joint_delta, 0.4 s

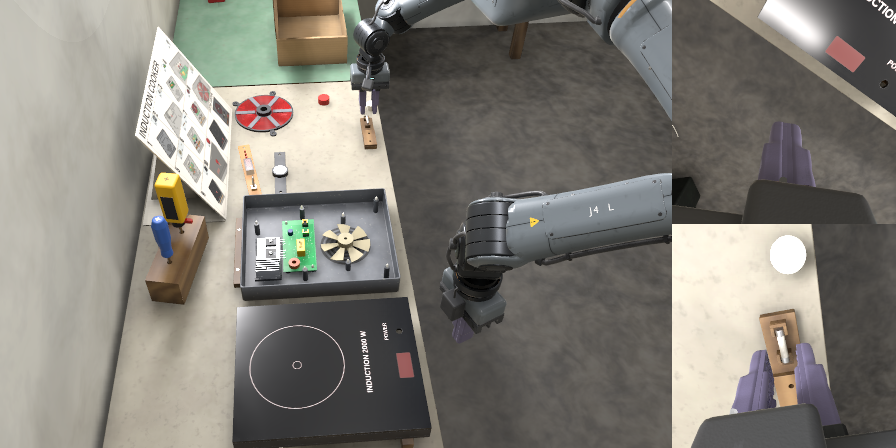R joints -42 1 32 97 -38 -53 112, 79 -411 841, 0 0 -100, -97 24 0, 20. L joints -21 80 -22 122 -55 -31 122, 221 401 1014, 0 0 -100, 17 -99 0, 0. Torso joints 680. Base. Camera 595 902 1900, -21 -65 -73, -95 31 0

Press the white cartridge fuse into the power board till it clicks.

R513513477460537520471500
